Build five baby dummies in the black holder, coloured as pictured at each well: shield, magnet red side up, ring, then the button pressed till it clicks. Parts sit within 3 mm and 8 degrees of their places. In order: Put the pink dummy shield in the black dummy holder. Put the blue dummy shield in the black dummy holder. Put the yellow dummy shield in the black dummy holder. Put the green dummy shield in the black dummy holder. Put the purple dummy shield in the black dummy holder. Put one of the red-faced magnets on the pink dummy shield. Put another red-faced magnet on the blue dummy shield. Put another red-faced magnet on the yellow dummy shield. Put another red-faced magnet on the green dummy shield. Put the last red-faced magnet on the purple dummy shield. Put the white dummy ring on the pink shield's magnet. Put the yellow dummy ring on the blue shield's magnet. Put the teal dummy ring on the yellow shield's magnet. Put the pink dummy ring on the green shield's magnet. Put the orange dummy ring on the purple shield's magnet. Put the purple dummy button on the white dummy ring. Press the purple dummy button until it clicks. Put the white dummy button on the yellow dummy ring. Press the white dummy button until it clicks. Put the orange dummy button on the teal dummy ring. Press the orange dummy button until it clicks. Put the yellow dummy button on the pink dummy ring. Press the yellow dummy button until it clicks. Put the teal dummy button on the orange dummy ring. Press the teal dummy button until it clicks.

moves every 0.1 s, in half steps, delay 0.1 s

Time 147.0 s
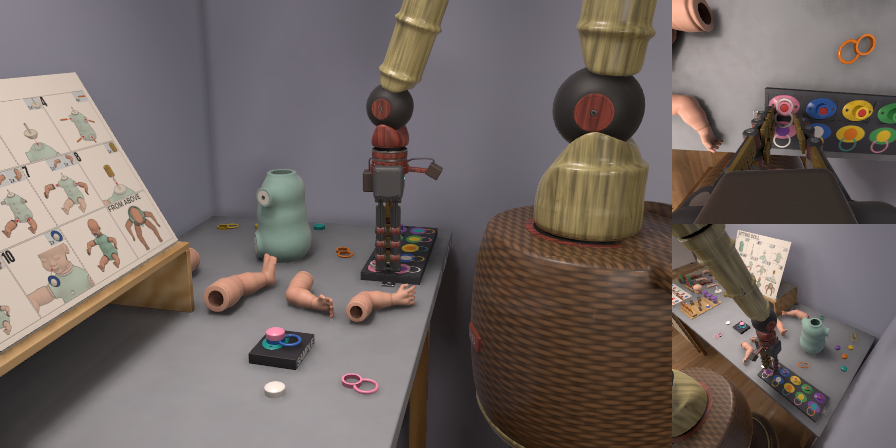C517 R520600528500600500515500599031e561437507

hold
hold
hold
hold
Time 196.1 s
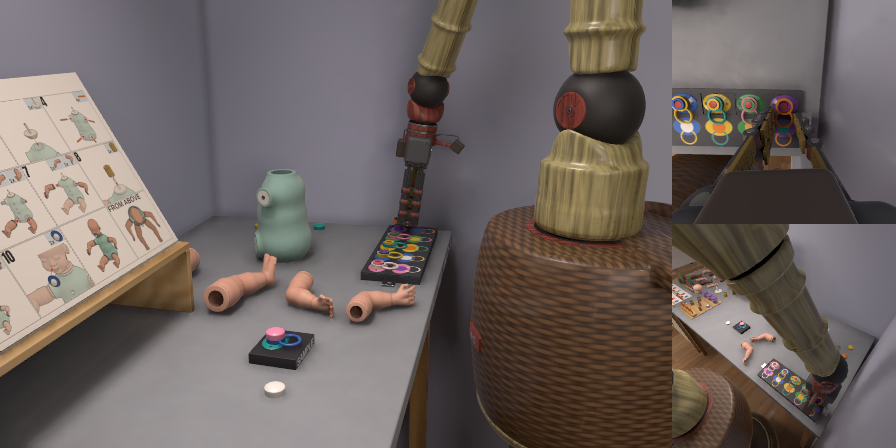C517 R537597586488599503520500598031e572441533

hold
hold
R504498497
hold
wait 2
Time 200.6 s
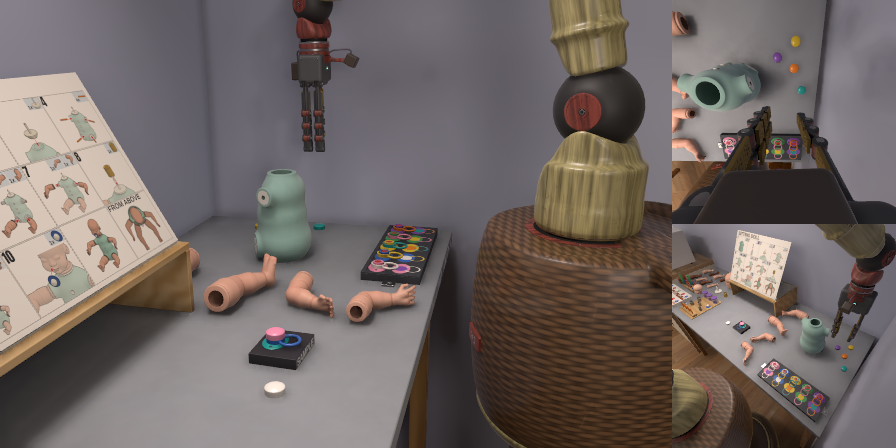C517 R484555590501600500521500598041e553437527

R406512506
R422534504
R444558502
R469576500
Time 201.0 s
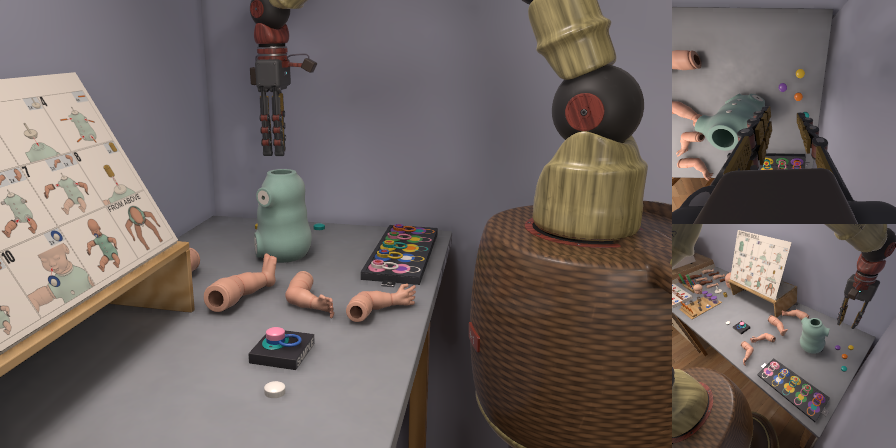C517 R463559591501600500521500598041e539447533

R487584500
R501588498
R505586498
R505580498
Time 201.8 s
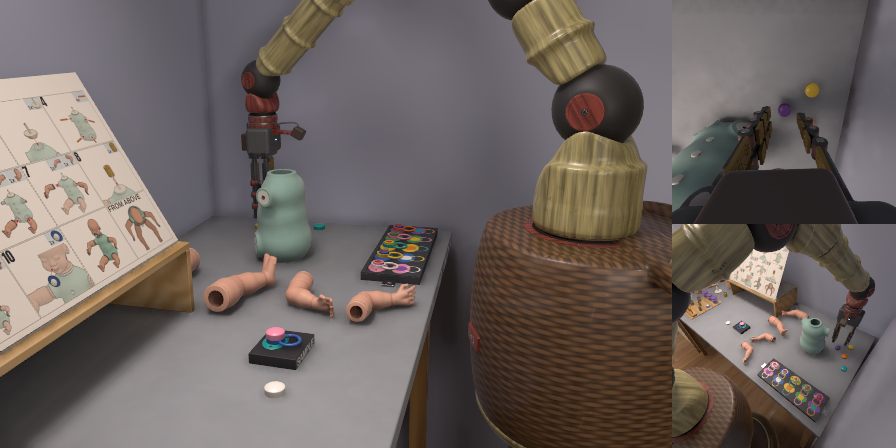C517 R458594592500600500521500598041e527464540

R504508497
R503500499
hold
hold
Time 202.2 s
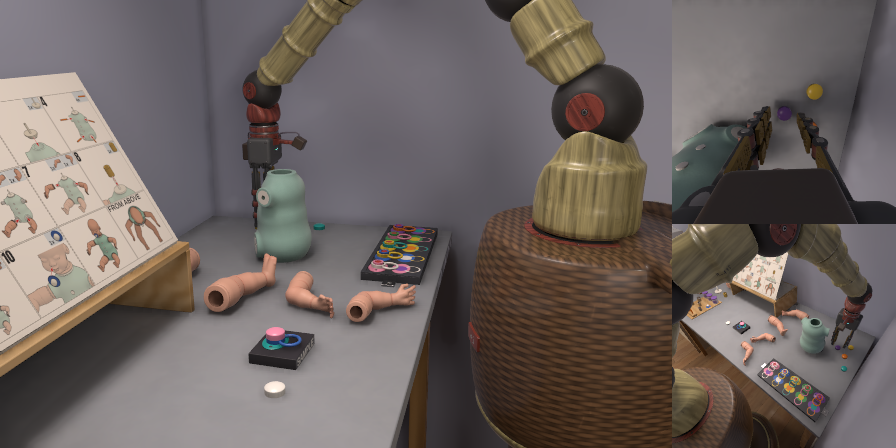C517 R458598592500600500520500598041e526466541

hold
R503500499
R504508497
R504516497
R503520499
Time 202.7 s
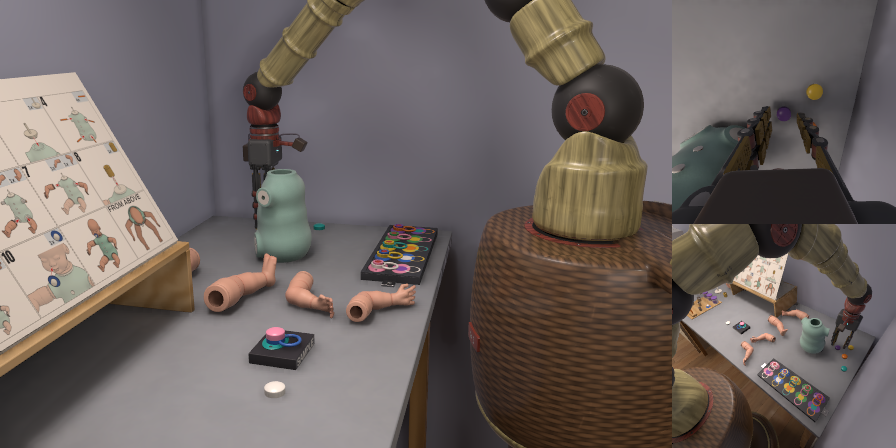C517 R458599592500600500520500598041e526466541

R504518500
R504512500500500500473
R503506499
hold
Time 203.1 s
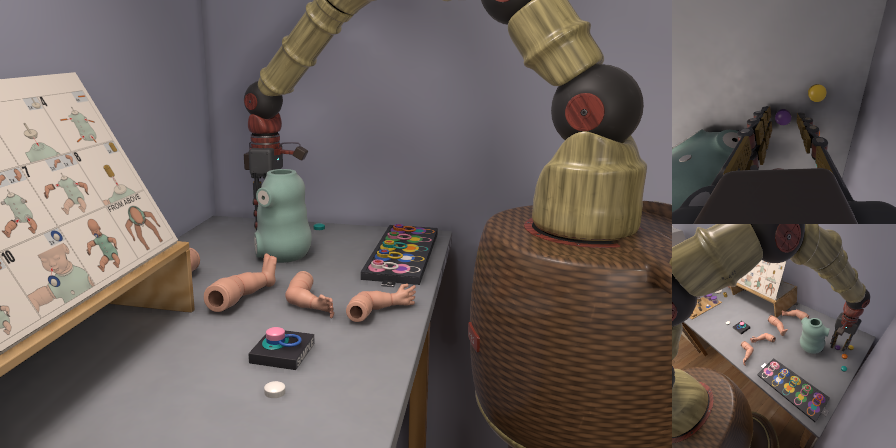C517 R458603592500600500520500598041e525469542

R502498496
hold
hold
hold
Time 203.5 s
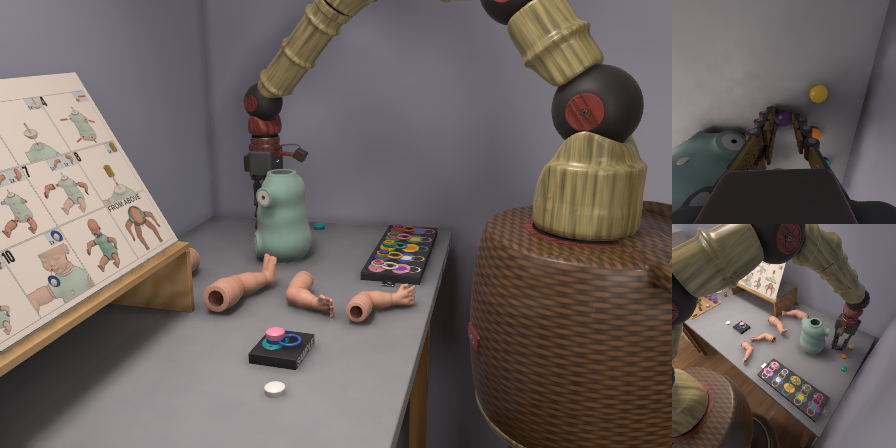C517 R458604592500600500520500598026e525469542

hold
R503484499
R503470499
R503444499
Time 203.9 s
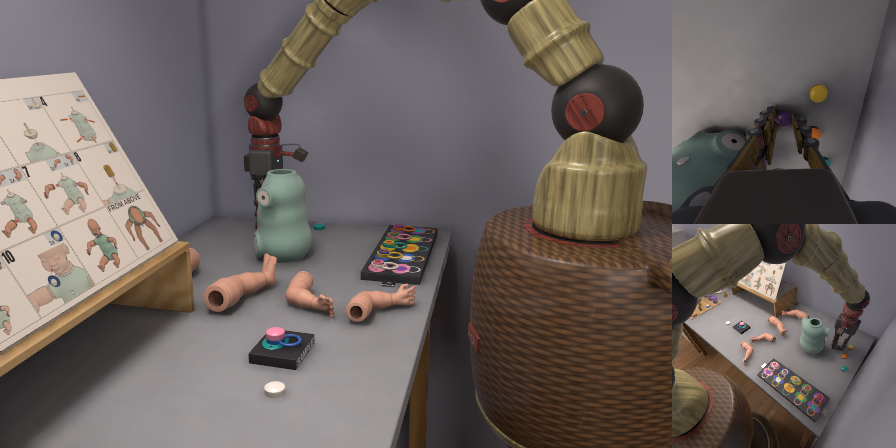C517 R458603592500600500520500598025e525469542

R506424496
R517414497
R537426498
R561450498
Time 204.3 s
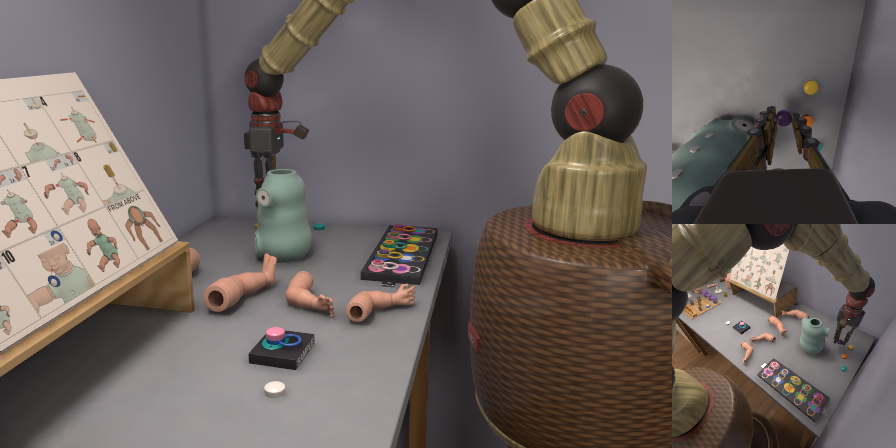C517 R460590592500600500520500598025e530460539

R584474496
R599488488
R604494482
R605496471
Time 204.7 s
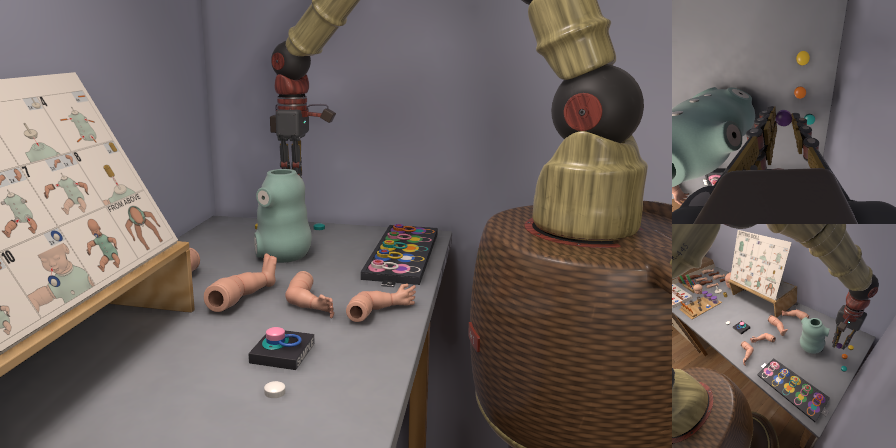C517 R476583591499600500521500598025e541450536

R603496461501502498500
R598496450
R590498439
R579498425
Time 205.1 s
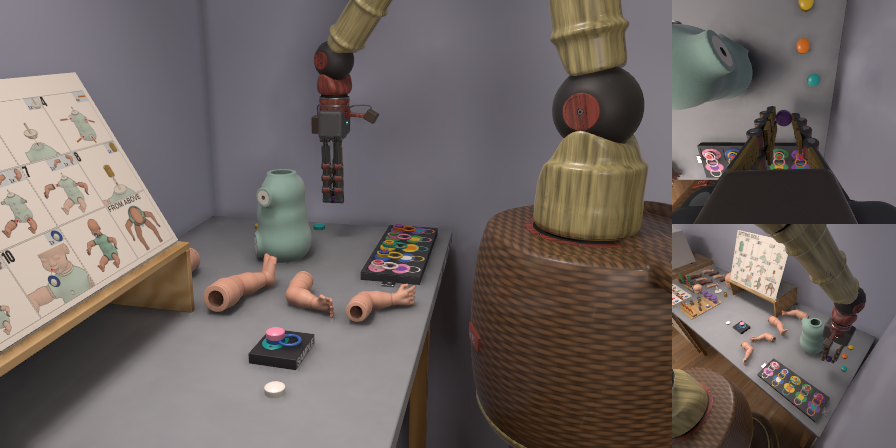C517 R498583583499600501521500598025e554441529

R566496414
R553496406
R540498399
R529502394
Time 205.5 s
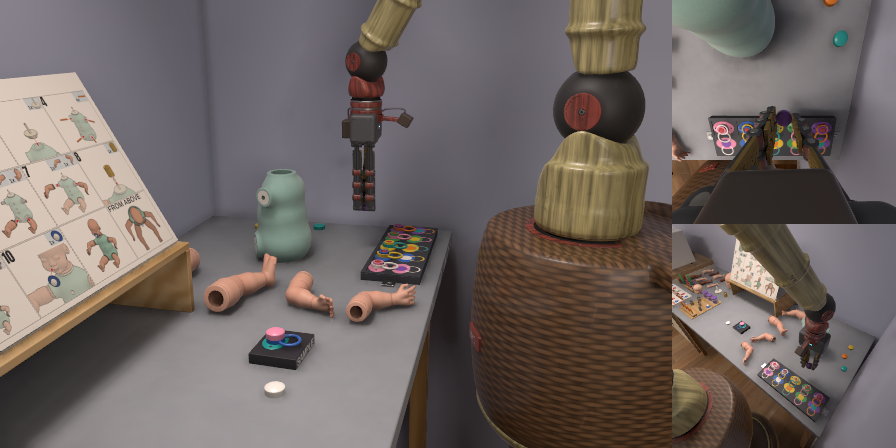C517 R513583566500600501521499598025e564435518

R517506392
R509520395
R502532401
R497540419497502501500
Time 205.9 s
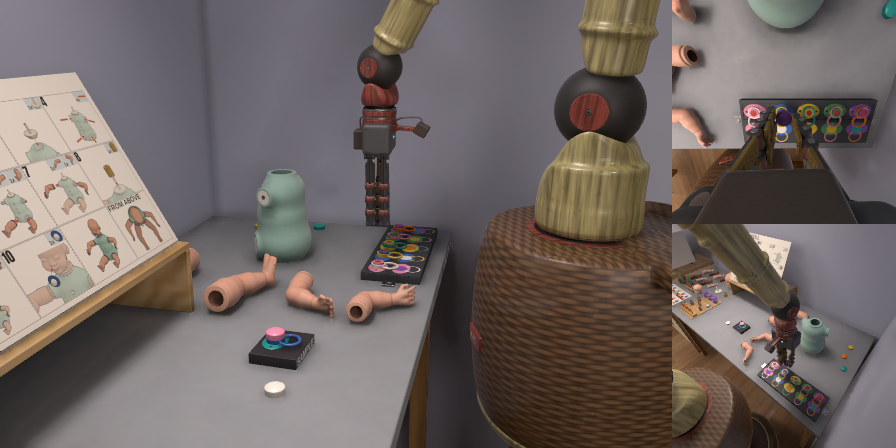C517 R517585543500600501521499598025e568432508

R498542441
R498536468
R499526488
R499514497
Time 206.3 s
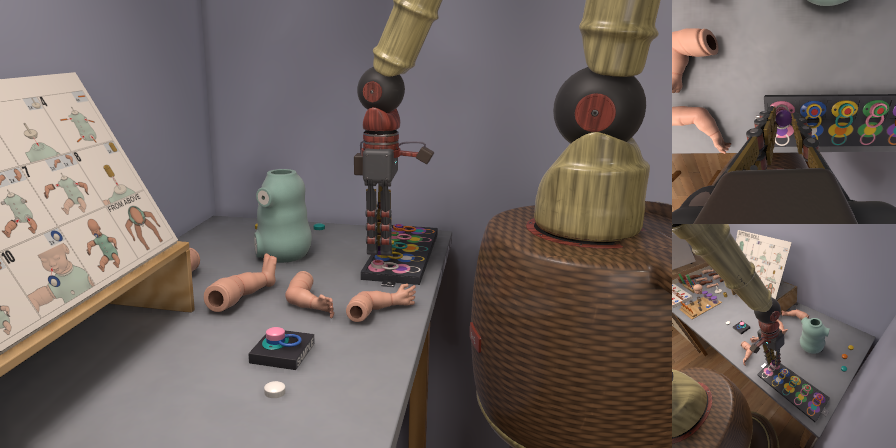C517 R516594529500600501522499598025e563435505

R500506500
hold
hold
hold
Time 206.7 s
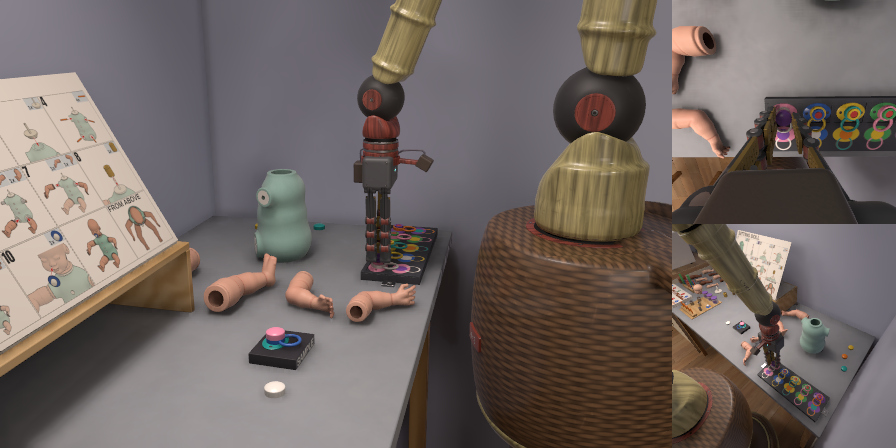C517 R516597529500600500522500597025e561436506

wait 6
R500498500
R498500499
R498504499
R501506498
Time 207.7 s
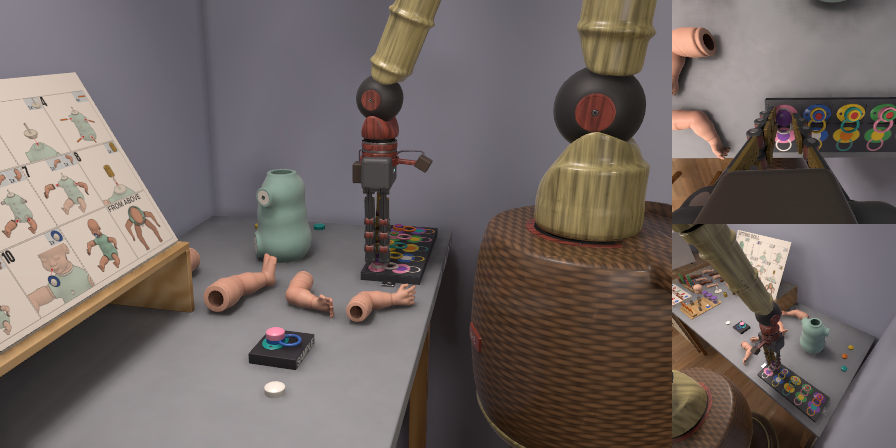C517 R515597529500600500522500598025e561436507

R503506499
R503506499
R504510500
R505516498
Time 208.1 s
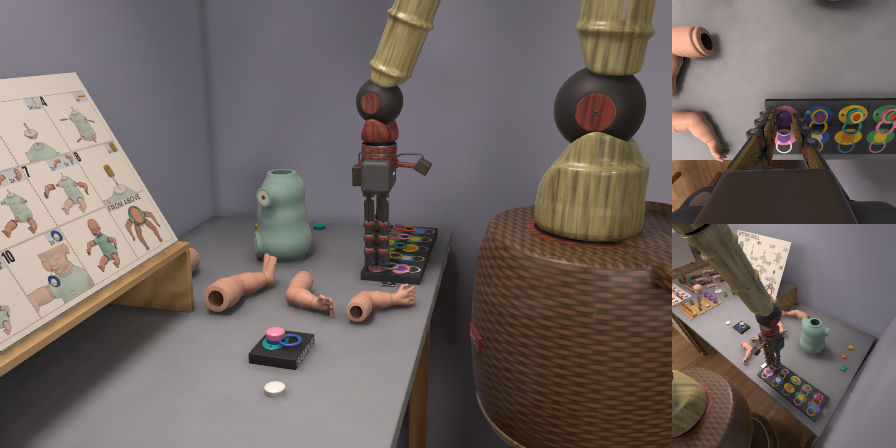C517 R515598529500600500522500598025e559437507

R505520498
R505522498
R506524496
R506522496
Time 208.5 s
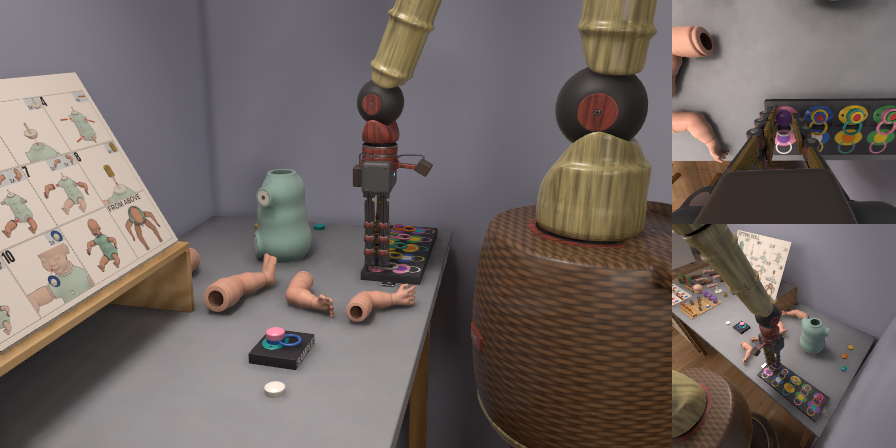C517 R515598529499600500522500597025e559437507

R505514498
R504504500
R503496499
R503488499
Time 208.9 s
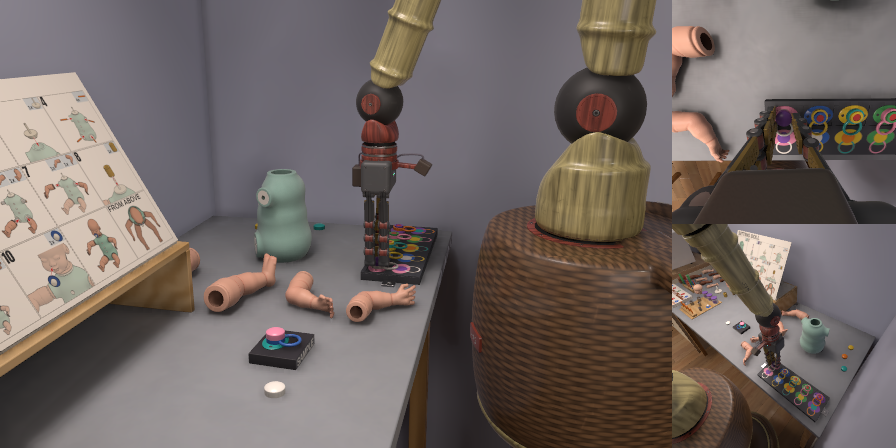C517 R515598529500600500522500598025e559437507

R502484501
R502486501
hold
hold
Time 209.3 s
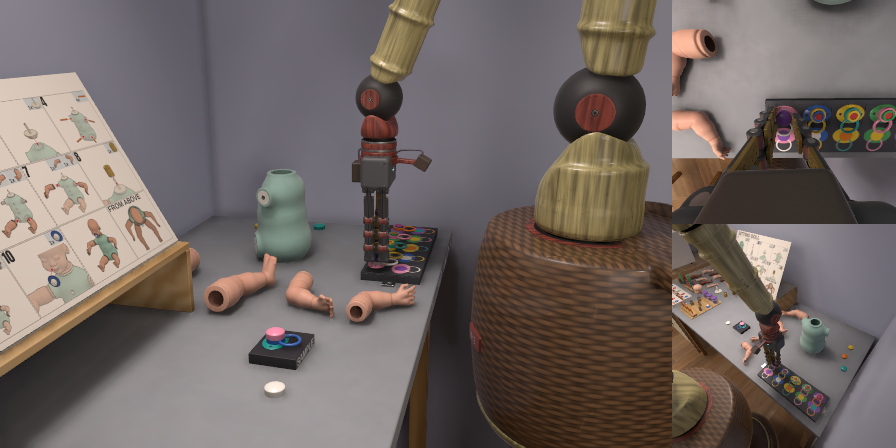C517 R515596529500600500522500597025e561436506

hold
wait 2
R503498499
R504500497500500500510
R504504497
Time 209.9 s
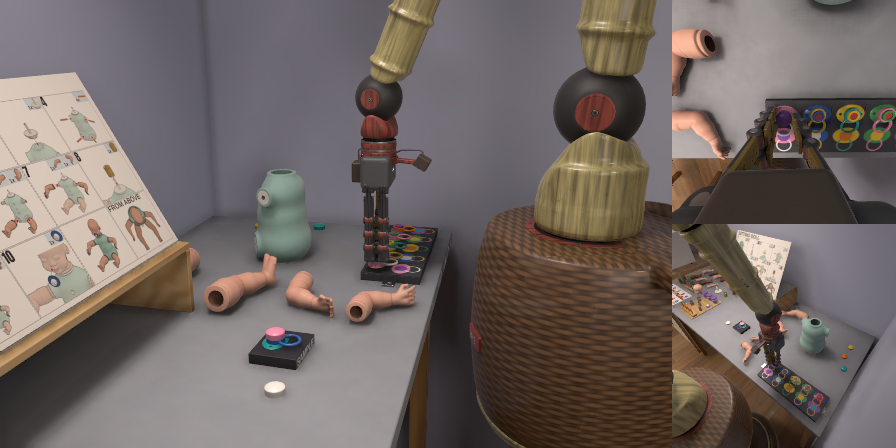C517 R515596529500600500522500598025e561436506

R503506499
R502504501
R502502501
R503500499500500500497
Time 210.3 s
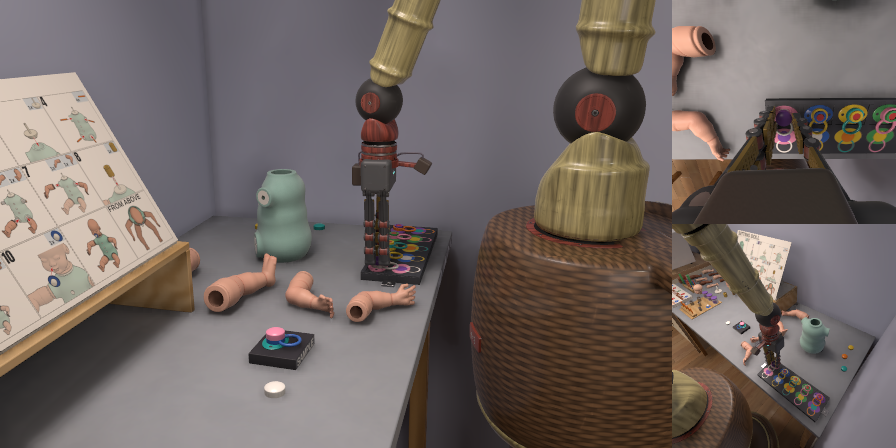C517 R515598529500600500522500598028e560437507

hold
hold
hold
hold
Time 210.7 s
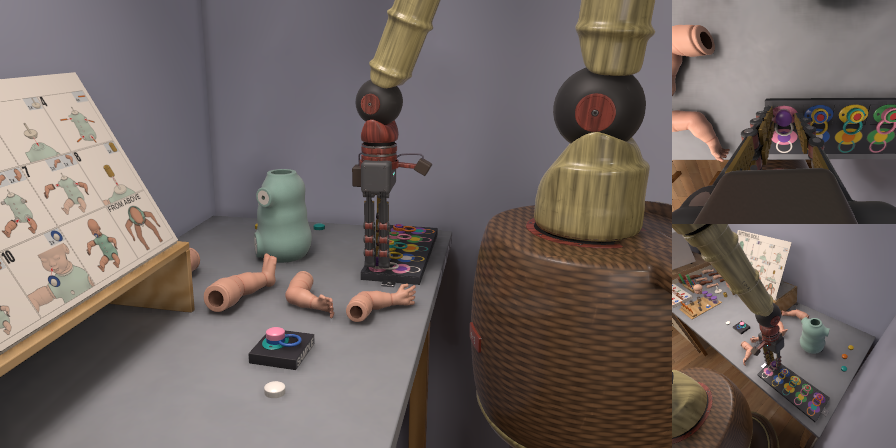C517 R515598529500600500522500598033e559437507

hold
hold
R500496500500500500510
hold
R503498499
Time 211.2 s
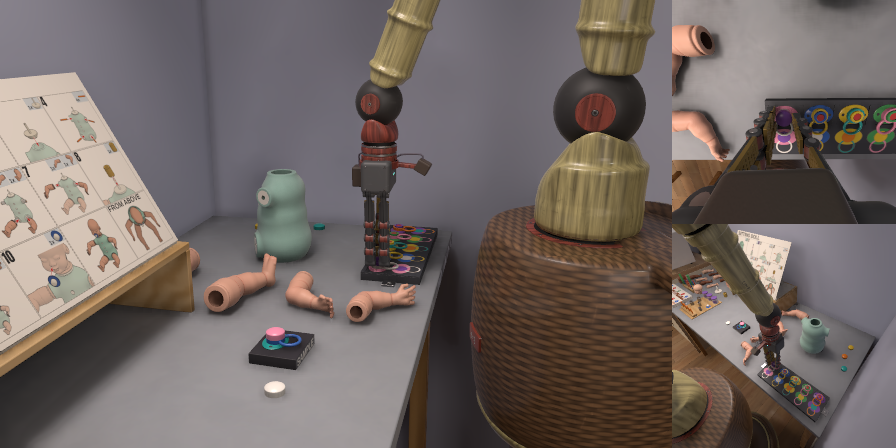C517 R515598529500600500522500598026e559437507

hold
hold
hold
hold
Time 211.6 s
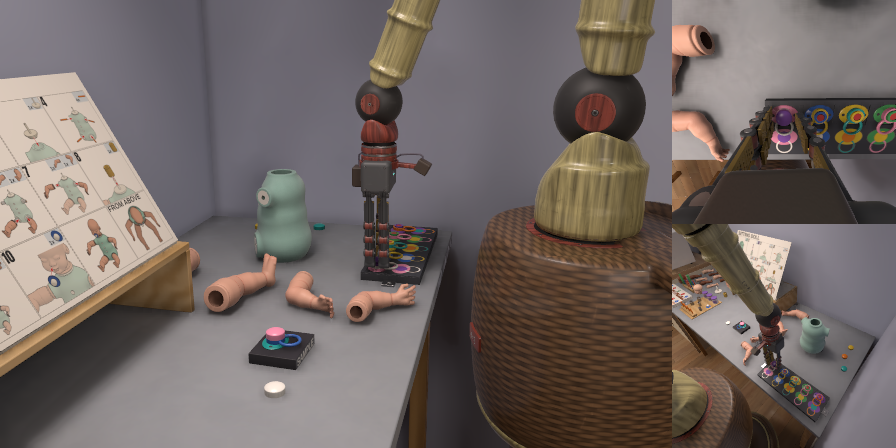C517 R515598529500600500522500598036e559437507

hold
R500486500
R501470498500500500506
R498444490
R495422478
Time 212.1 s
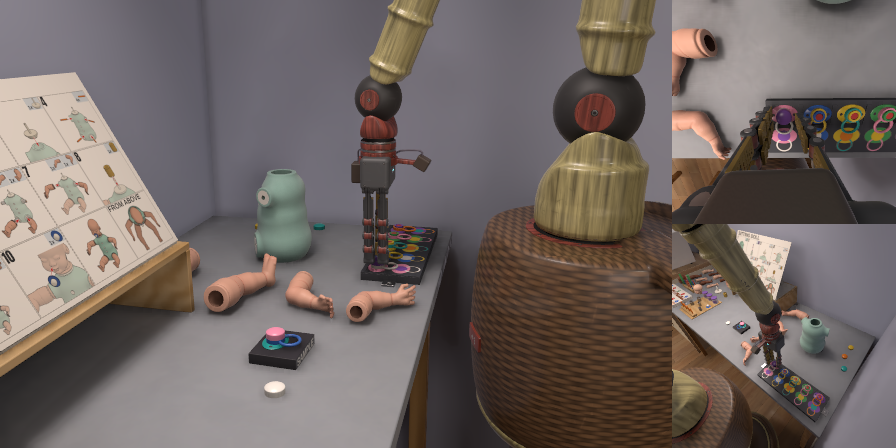C517 R515596529500600500522500598036e561435506

R483412456
R476416435
R469426418
R466440410
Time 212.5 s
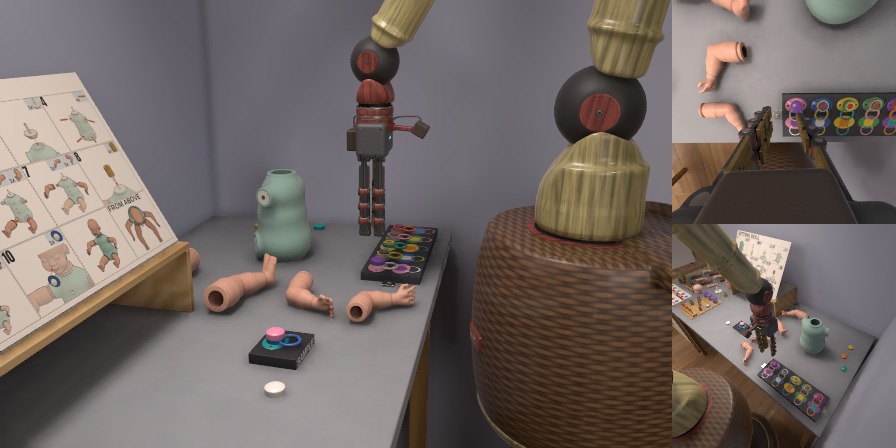C517 R513581522500600500522500597039e573428497

R462464404
R460482400
R461492397
R461496397
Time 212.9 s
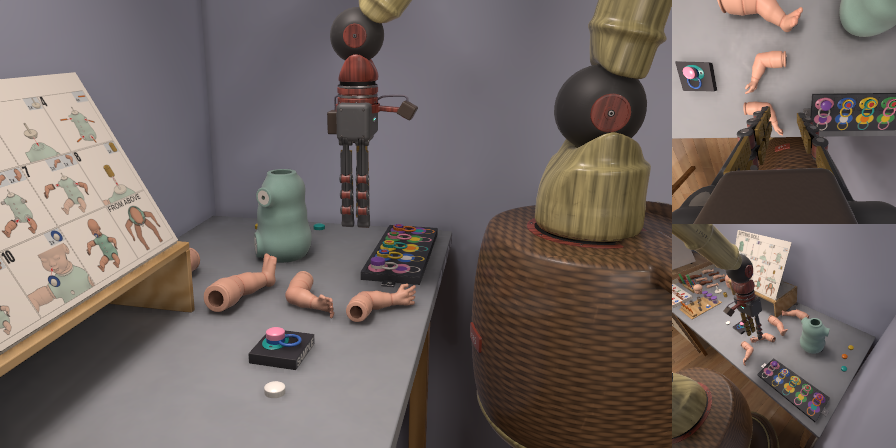C517 R503570500500600501522499597042e576426491

R461498397
R461500397
R461498397
R461498397
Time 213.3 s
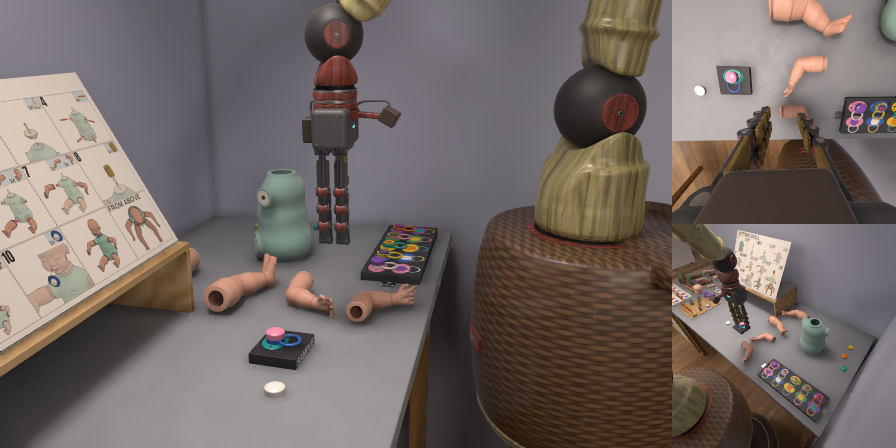C517 R495570478500600501522499597042e569427486

R460498398497500501500
R460502398
R461518401
R462536404
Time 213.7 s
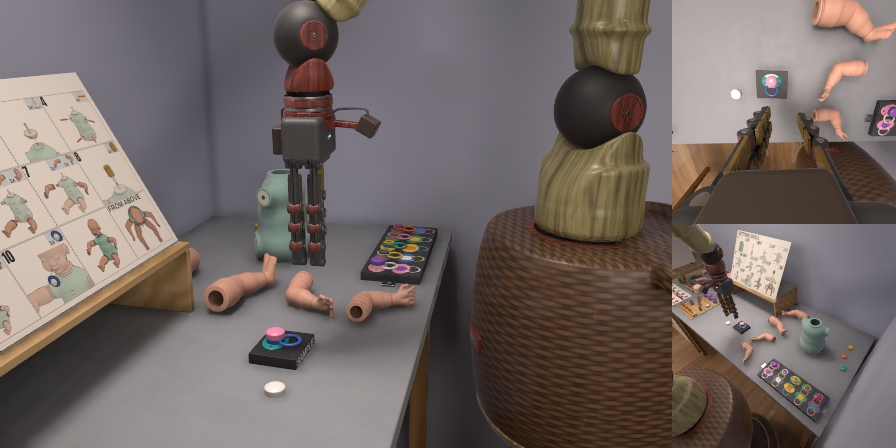C517 R486570455500600501522499597042e560430478

R466554410
R470566419
R476576435
R482578449
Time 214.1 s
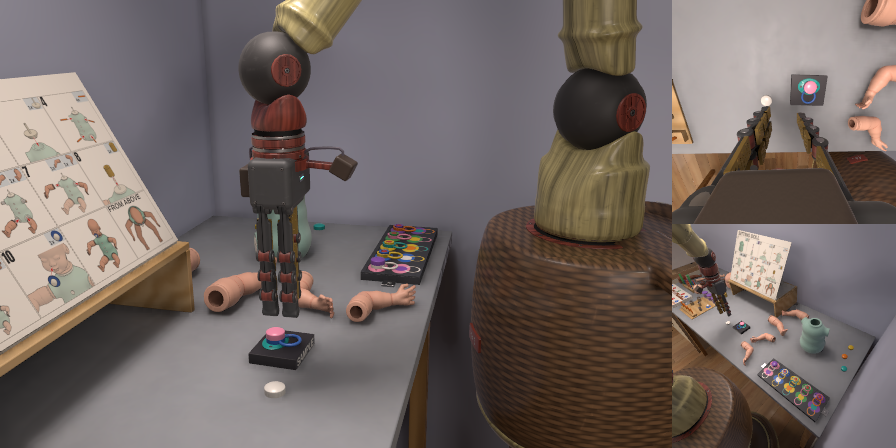C517 R478581436501600501522499597042e546439466

R490566471
R497550488
R501530498499500502500
R502514501
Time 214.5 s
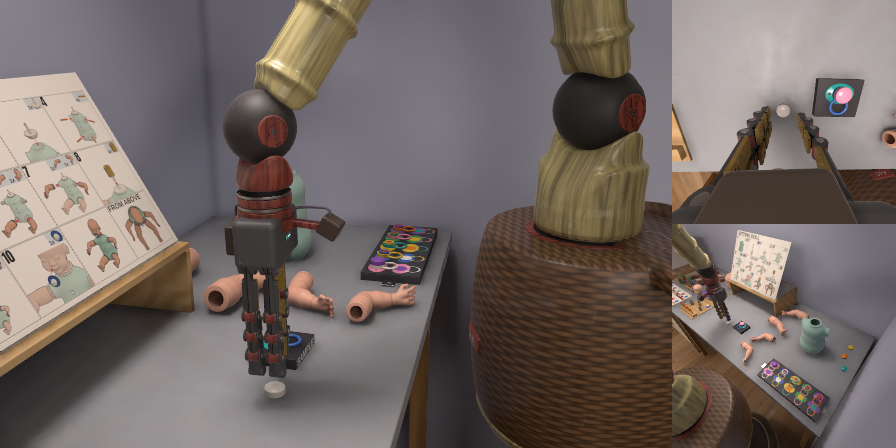C517 R475596428501600500522499597042e537447460

hold
hold
hold
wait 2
R502496505
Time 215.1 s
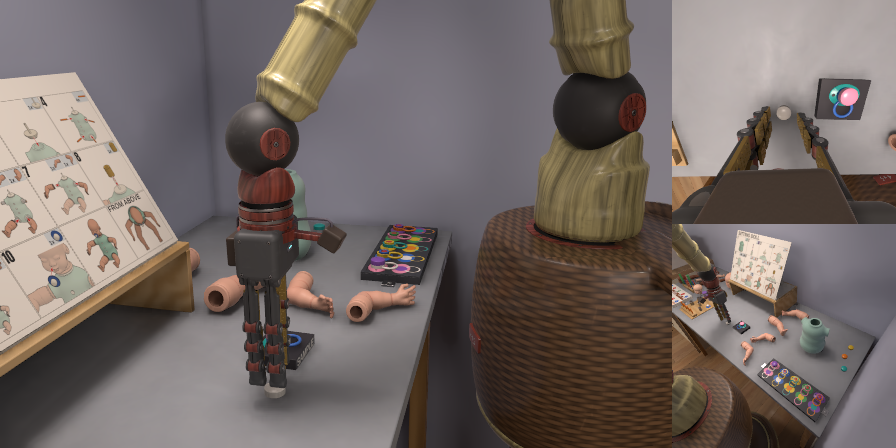C517 R475598428500600500522500597042e536449459

hold
hold
hold
hold
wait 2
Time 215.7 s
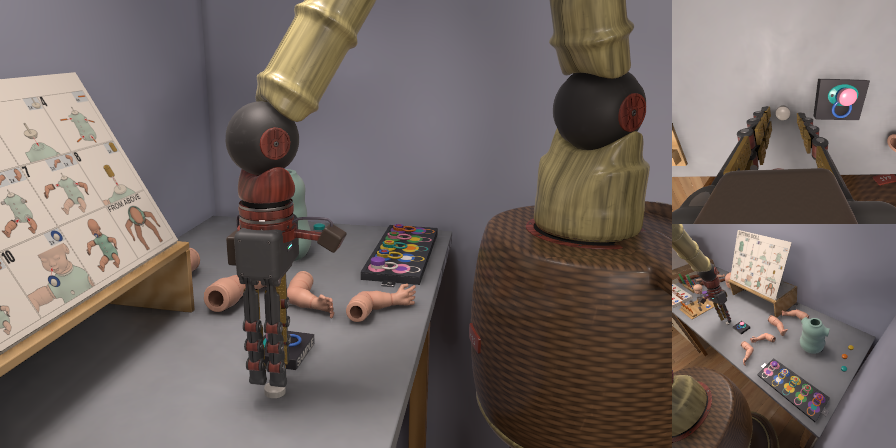C517 R475598428500600500522500597042e536449459

R502502501
R502510501
R502518501
R499520502
R501518503
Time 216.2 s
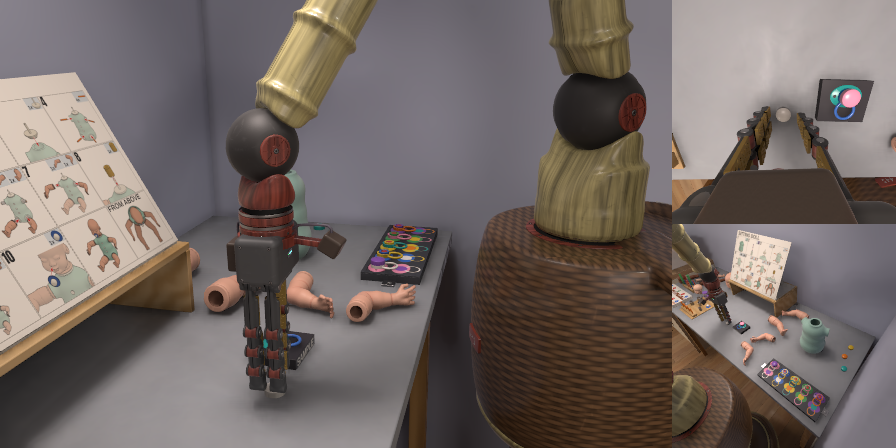C517 R475600428500600500522500597042e535450458

R501512503499500502473
R504506502
R504502502
hold
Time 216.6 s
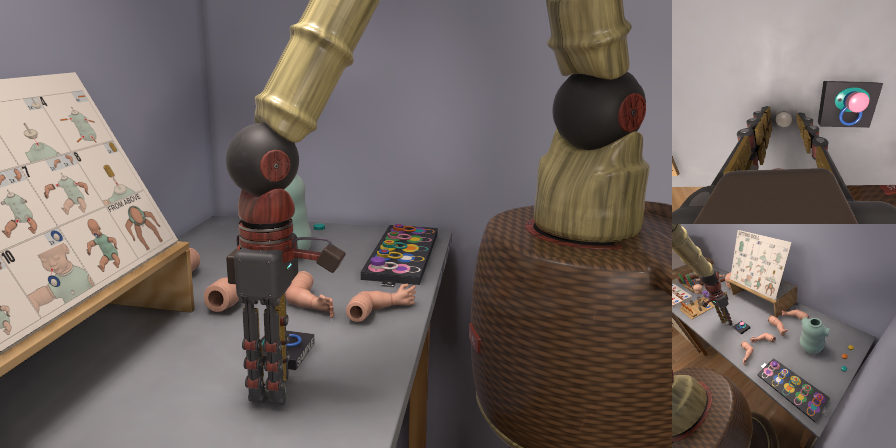C517 R474604428500600500522500597042e533452458

hold
hold
hold
hold
